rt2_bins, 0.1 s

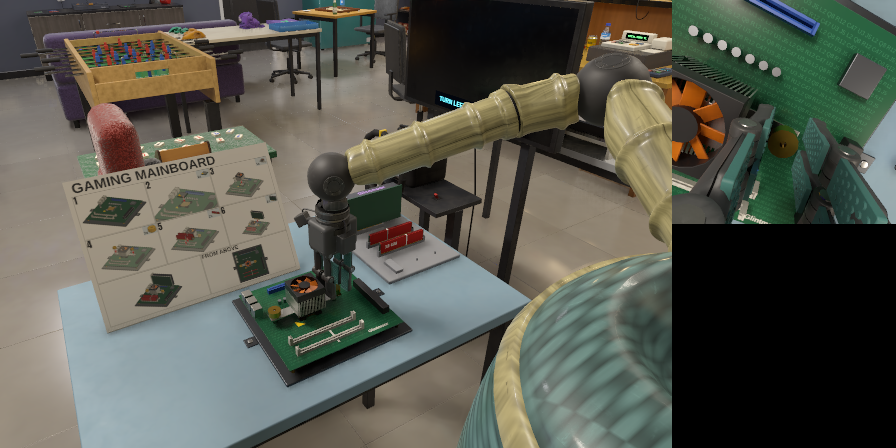R 706 -112 66, 0 0 -100, 16 -99 0, 27. Base. Camera 15 281 651, 75 -44 -49, -51 -86 -1

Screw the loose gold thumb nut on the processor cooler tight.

0 128 128 128 128 128 111 227 128 128 128
